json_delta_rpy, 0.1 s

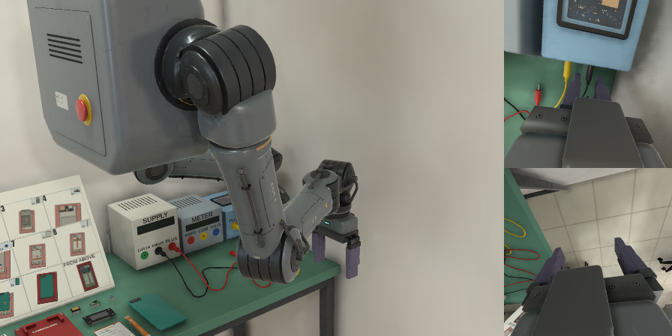R 463 -22 114, 0 0 -100, 0 -100 0, 94. L 554 411 69, 1 37 -93, 100 -1 1, 28. Base. Camera -435 -935 764, 57 76 -31, 80 -60 -4

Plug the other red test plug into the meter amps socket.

{"left": {"position": {"x": -15.3, "y": -11.2, "z": 3.1}, "rotation": {"roll": -0.1, "pitch": 0.1, "yaw": 0.5}}}
